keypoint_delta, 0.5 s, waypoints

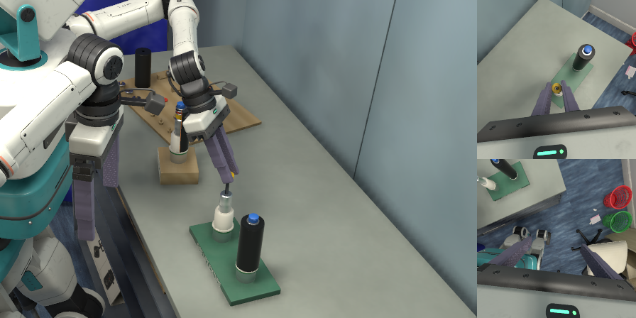R -156 713 883, 0 100 0, -12 0 -99, 128. L 67 902 1261, 43 89 -17, -35 0 -94, 24. Base. Camera 1864, 5 56 82, 100 -10 0

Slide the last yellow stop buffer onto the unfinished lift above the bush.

R500500500 L500537500503500508498500493 B500500500
